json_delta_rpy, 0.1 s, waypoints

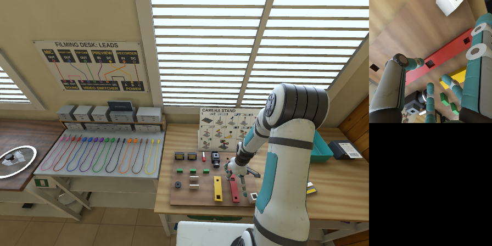R 467 -75 857, 0 0 -100, 1 100 0, 54, tips 0 -34 146, 112 -37 130, 21 28 146, -21 28 146, -112 -37 130. Base. Camera 24 189 1720, 70 3 -71, 4 -100 0

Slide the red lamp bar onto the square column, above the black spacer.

{"arm": {"position": {"x": -1.0, "y": 0.1, "z": -23.9}, "rotation": {"roll": -0.2, "pitch": 0.0, "yaw": -0.3}, "index": {"index_x": 1.7, "index_y": -0.6, "index_z": -1.7}, "middle": {"middle_x": -0.7, "middle_y": -0.8, "middle_z": 0.0}, "ring": {"ring_x": -0.1, "ring_y": 0.1, "ring_z": 0.0}, "little": {"little_x": -1.7, "little_y": 0.3, "little_z": -1.6}}, "base": {"forward": 0.7, "left": 0.4, "turn_left": 0.0}}
